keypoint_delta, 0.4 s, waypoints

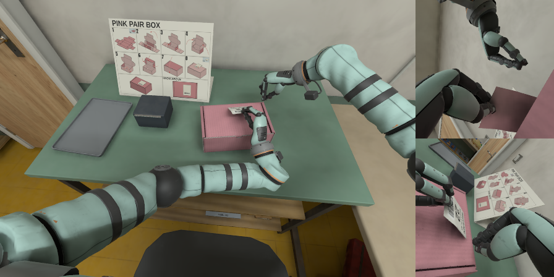R 186 402 457, -15 98 9, -83 -17 53, 0, tips 11 36 103, 20 41 105, 3 42 105. L 117 413 397, -42 25 87, -10 94 -32, 0, tips 13 -36 103, 18 -42 105, 3 -42 105. Base. Head 6 50. Camera 1408, -1 81 58, 100 1 0

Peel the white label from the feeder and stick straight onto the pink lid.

R500500500500500500500500500t500502499i499500500m500499499 L499523492501503500501503501t501475487i498517491m501512493 B500500500
